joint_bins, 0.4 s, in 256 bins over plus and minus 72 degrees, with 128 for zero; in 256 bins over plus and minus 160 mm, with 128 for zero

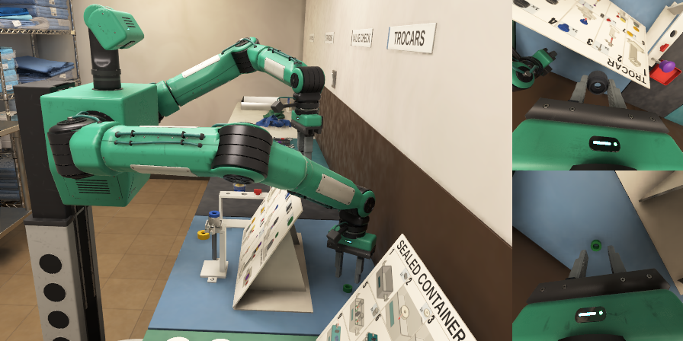R joints 98 23 -125 71 -71 62 -19, 714 -191 45, 1 0 -100, -87 50 -1, 39. L joints 119 13 -110 85 119 -81 81, 601 -6 310, 2 0 -100, -28 96 0, 38. Torso joints 680. Base. Camera 487 -1124 623, -2 95 -31, 100 3 2

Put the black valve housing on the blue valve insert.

128 128 128 128 128 128 128 91 136 123 132 149 133 135 158 65 128 128 128 128
